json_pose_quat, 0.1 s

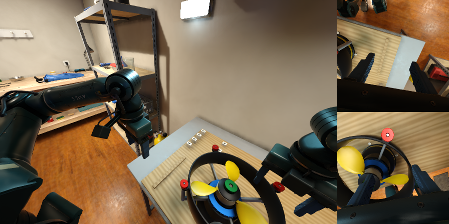R 329 -179 261, 0 -1 -100, -55 -84 1, 73. L 308 211 293, 0 0 -100, 38 93 0, 70. Base. Camera 113 32 585, 79 30 -54, 35 -94 0
{"right": {"position": [0.329, -0.179, 0.261], "rotation": [0.003, 0.958, -0.286, 0.000], "gripper": 0.073}, "left": {"position": [0.308, 0.211, 0.293], "rotation": [0.000, 0.193, 0.981, 0.001], "gripper": 0.070}, "base": [0.000, 0.000, 0.000]}

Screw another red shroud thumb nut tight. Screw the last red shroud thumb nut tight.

{"right": {"position": [0.333, -0.122, 0.246], "rotation": [-0.003, 0.991, -0.132, 0.002]}}
